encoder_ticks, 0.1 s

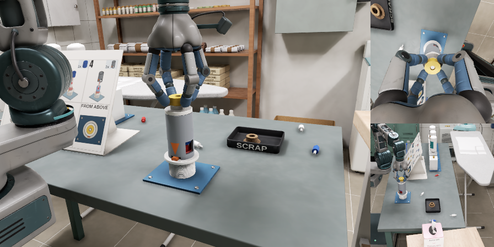R joints 6 46 -11 121 0 70 162, 392 -224 187, 0 0 -100, -83 55 0, 40, tips 0 -29 157, 29 0 158, 0 30 158, -29 0 157. Torso joints 576. Base. Camera -99 -521 328, 82 47 -33, 48 -87 -5
2112,2567,1925,3423,2049,2847,3893,40,0,-29,157,29,0,158,0,30,158,-29,0,157,576,0,0,2048

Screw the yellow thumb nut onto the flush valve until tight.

2112,2567,1923,3419,2048,2852,3893,62,0,-40,157,40,0,157,0,40,157,-40,0,157,576,0,0,2048
